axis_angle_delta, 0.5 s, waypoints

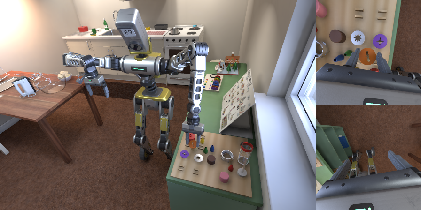R 373 -155 305, 0 0 -100, 0 -100 0, 110. L 406 424 73, 33 5 -94, -13 -99 -10, 49. Base. Camera 1057 537 831, -74 -34 -59, -35 93 -10

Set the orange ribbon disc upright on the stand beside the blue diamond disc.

right position: 0.0 0.0 0.0
left position: -8.9 2.3 1.1; rotation: 0.37 0.93 -0.06 12.3; gripper: 4.7
base: 0.0 0.0 0.0
